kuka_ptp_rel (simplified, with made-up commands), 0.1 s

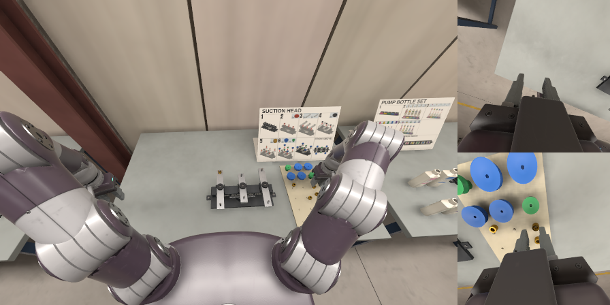R joints 39 38 29 83 1 31 -39, 391 -453 54, -1 1 -100, -1 -100 -1, 24. L joints 44 15 11 118 0 35 -26, 297 413 190, -1 0 -100, 30 -96 0, 40. Torso joints 763. Base. Camera 18 -5 783, 63 -3 -78, -5 -100 0

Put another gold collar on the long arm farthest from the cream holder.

R: PTP_REL {A1 0.17, A2 0.51, A3 -0.01, A4 -0.40, A5 0.00, A6 -0.10, A7 -0.17}
